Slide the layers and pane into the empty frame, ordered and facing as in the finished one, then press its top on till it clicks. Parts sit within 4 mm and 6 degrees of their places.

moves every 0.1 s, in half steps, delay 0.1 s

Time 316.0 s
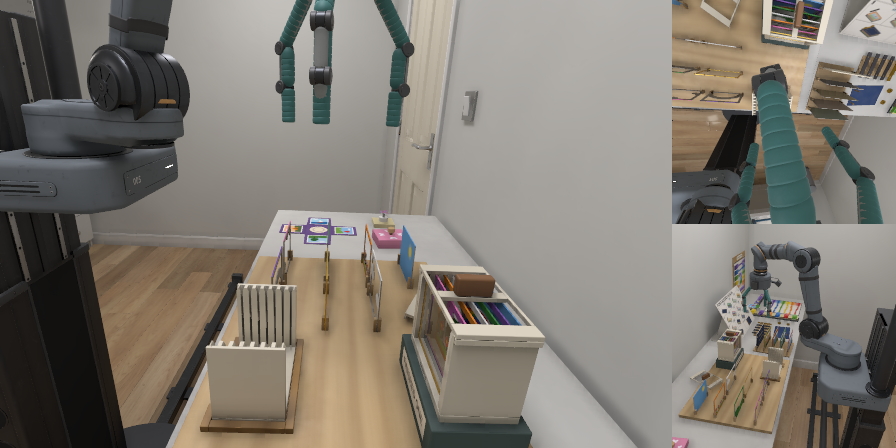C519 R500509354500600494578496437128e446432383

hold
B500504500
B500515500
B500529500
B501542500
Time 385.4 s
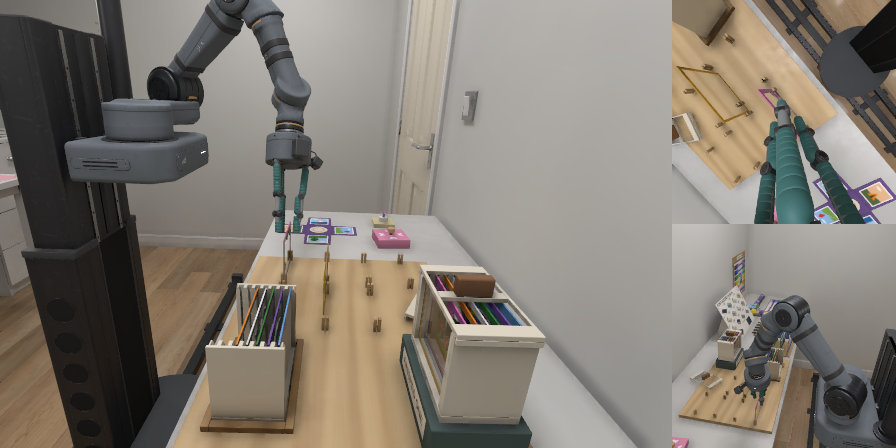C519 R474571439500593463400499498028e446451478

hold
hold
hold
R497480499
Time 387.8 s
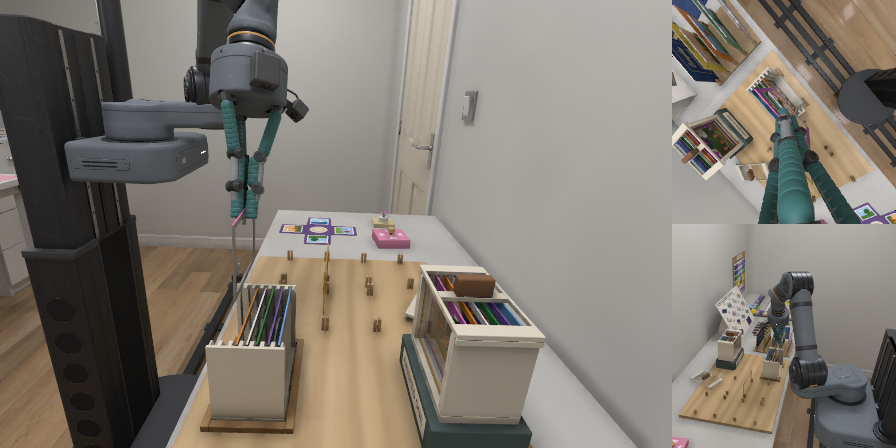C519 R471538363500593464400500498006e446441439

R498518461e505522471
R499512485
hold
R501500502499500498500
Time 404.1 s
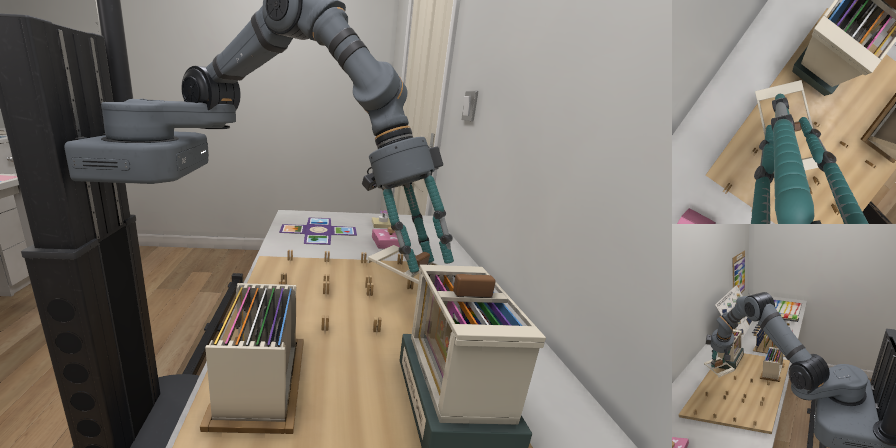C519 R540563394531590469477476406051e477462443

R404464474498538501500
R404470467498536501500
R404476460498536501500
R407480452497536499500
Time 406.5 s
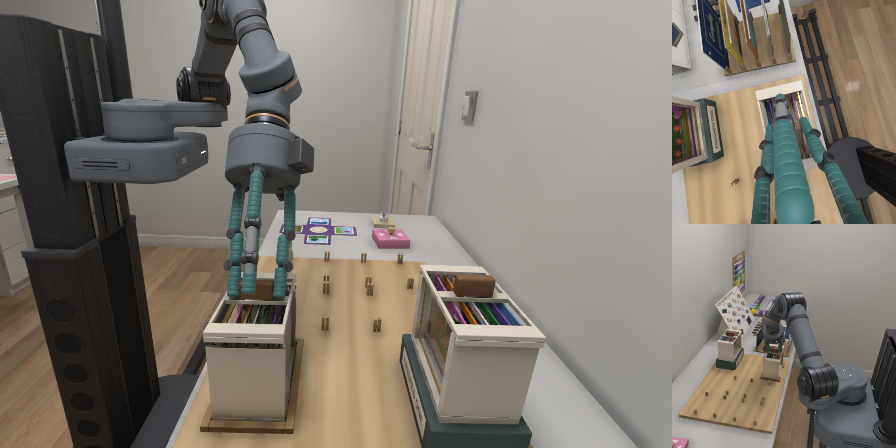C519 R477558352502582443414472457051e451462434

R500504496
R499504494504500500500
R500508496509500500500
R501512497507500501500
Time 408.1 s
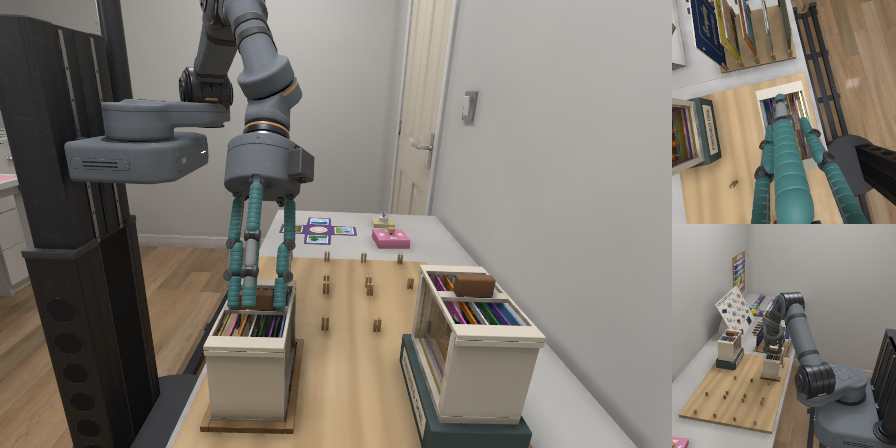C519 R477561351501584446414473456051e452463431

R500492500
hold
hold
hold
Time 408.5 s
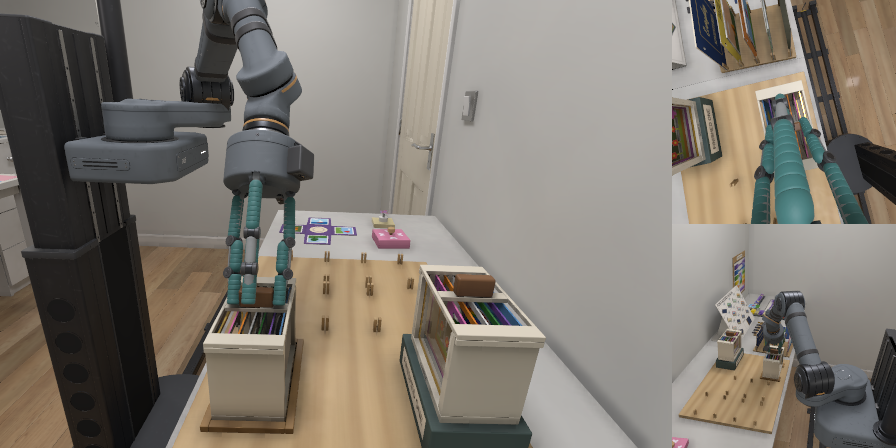C519 R477560351502585447414474456051e452462431

R500494500
R500490500
hold
hold
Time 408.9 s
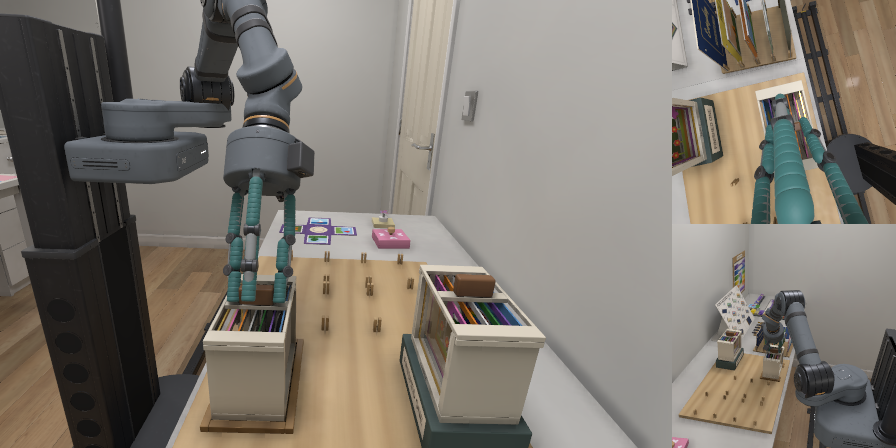C519 R477559351502584447414474456051e452461431

hold
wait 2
R499502503
R499508503
R500510500
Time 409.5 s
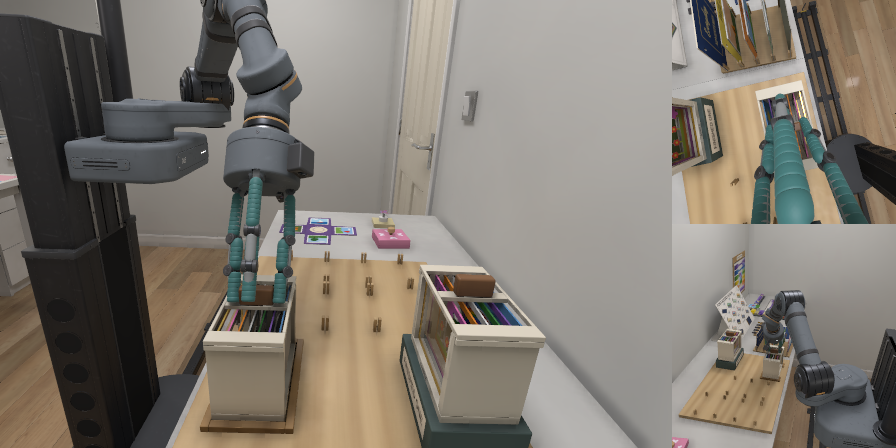C519 R477560351502585447414474456051e452461431

R500508500499500498514
hold
hold
hold
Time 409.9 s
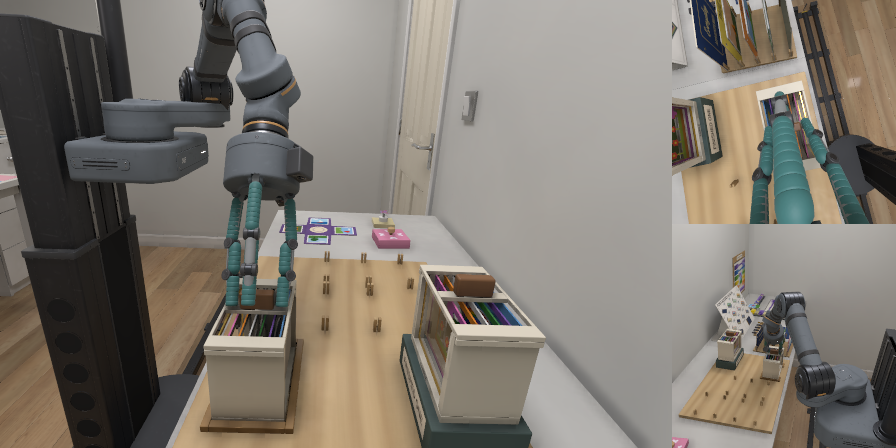C519 R477561351502584446414474456062e452462431

R500500500501500502507
R500482500
R499458503500500500522
R499434512
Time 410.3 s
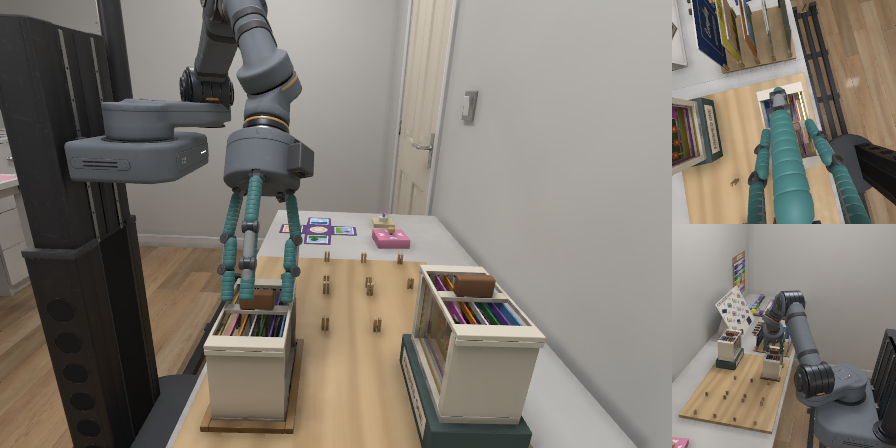C519 R477558351502584446414473456073e452461431

R500418522
R499418534
R498426541
R498444537
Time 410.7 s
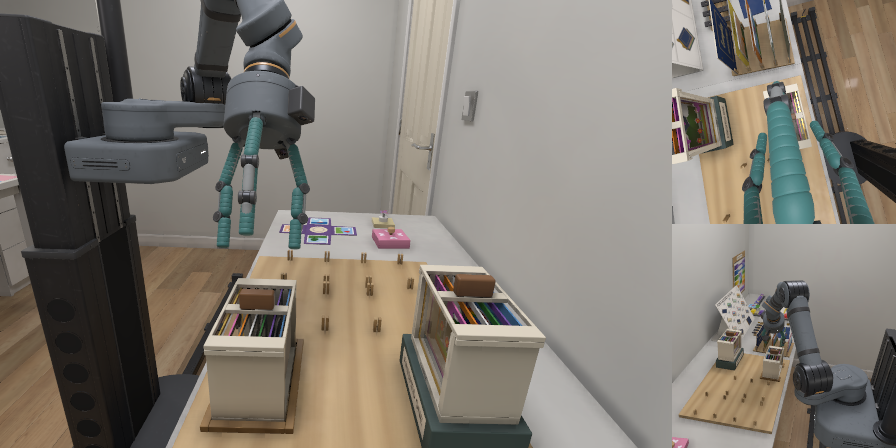C519 R477541357502584446414474456090e449450438

R499464525
R501484511
hold
hold
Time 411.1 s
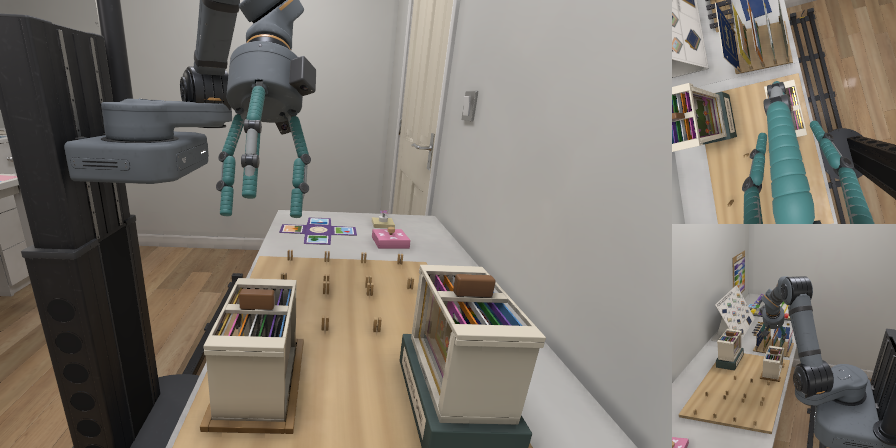C519 R477534361502584446414474456090e447444445

hold
hold
hold
hold
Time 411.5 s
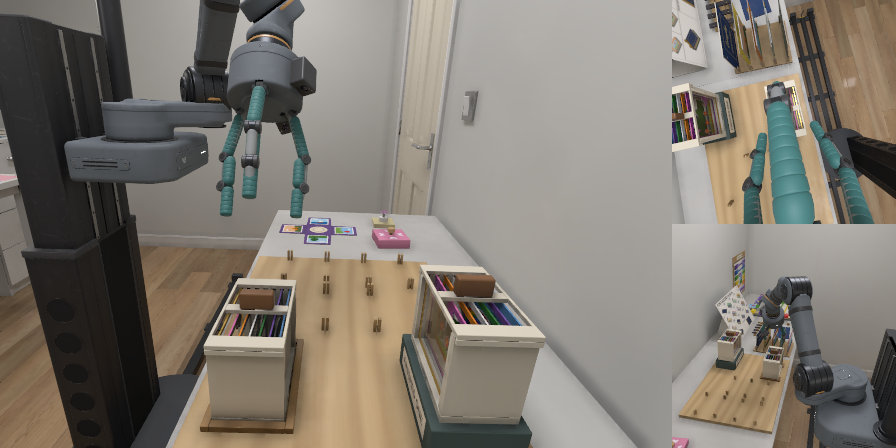C519 R477534361502584446414474456091e447444445

hold
hold
hold
hold
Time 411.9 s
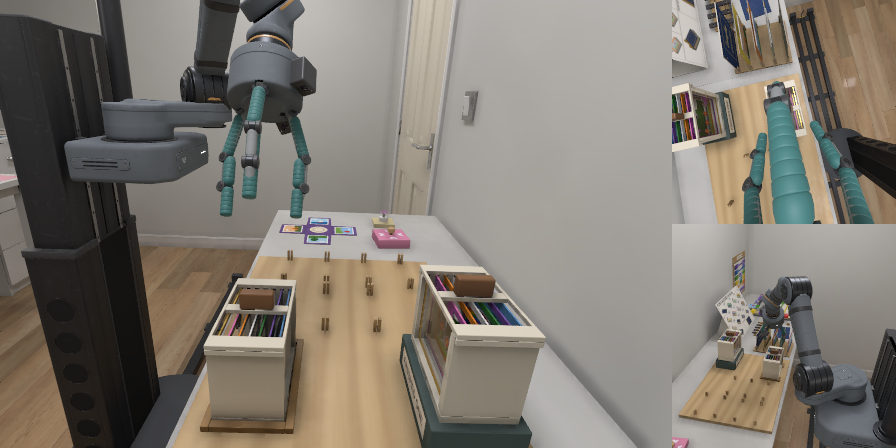C519 R477534361502584446414474456090e447444445

done
